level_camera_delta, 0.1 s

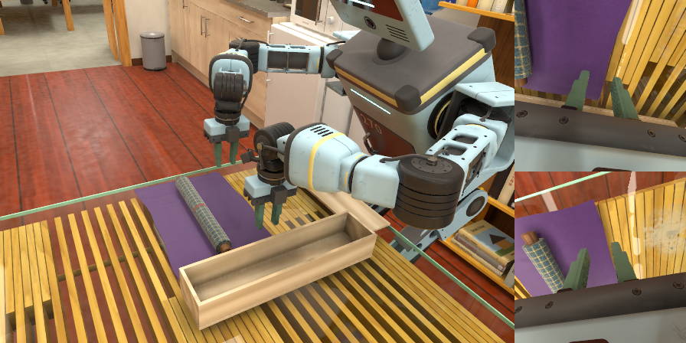R -59 546 921, -3 100 -1, 88 3 48, 33. L 53 580 710, -2 100 -2, 88 3 47, 32. Base. Camera 617, 3 53 85, 100 -5 0

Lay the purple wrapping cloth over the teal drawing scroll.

R499530500 L500513500
